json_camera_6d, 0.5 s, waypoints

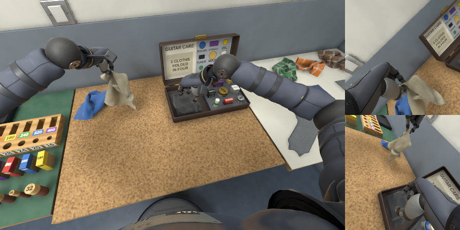R 64 -69 636, 0 58 82, -82 -46 33, 21, tips 15 22 124, 15 72 125, 6 44 75, -10 40 66, -21 39 59. L -239 -167 587, 1 39 92, -5 92 -39, 0, tips 15 -42 122, 17 -55 124, 7 -45 62, -10 -43 56, -22 -42 51. Base. Head -8 55. Camera 626, 0 -58 -82
{"right": {"position": [0.064, -0.069, 0.636], "rotation": [-0.568, 0.673, -0.474, -0.823, -0.464, 0.328], "gripper": 0.021, "thumb": [0.015, 0.022, 0.124], "index": [0.015, 0.072, 0.125], "middle": [0.006, 0.044, 0.075], "ring": [-0.010, 0.040, 0.066], "little": [-0.021, 0.039, 0.059]}, "left": {"position": [-0.239, -0.167, 0.587], "rotation": [0.999, 0.036, -0.032, -0.046, 0.918, -0.393], "gripper": 0.000, "thumb": [0.015, -0.042, 0.122], "index": [0.017, -0.055, 0.124], "middle": [0.007, -0.045, 0.062], "ring": [-0.010, -0.043, 0.056], "little": [-0.022, -0.042, 0.051]}, "base": [0.000, 0.000, 0.000], "head": [-0.140, 0.958]}

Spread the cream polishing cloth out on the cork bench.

{"right": {"position": [0.048, -0.072, 0.633], "rotation": [-0.648, 0.523, -0.553, -0.753, -0.551, 0.361], "gripper": 0.021, "thumb": [0.015, 0.022, 0.124], "index": [0.015, 0.072, 0.125], "middle": [0.006, 0.043, 0.075], "ring": [-0.010, 0.040, 0.066], "little": [-0.021, 0.039, 0.059]}, "left": {"position": [-0.237, -0.169, 0.571], "rotation": [1.000, -0.011, 0.011, 0.015, 0.919, -0.393], "gripper": 0.000, "thumb": [0.019, -0.067, 0.110], "index": [0.022, -0.029, 0.110], "middle": [0.007, -0.045, 0.062], "ring": [-0.010, -0.043, 0.056], "little": [-0.021, -0.042, 0.051]}, "base": [0.000, 0.000, 0.001], "head": [-0.143, 0.957]}
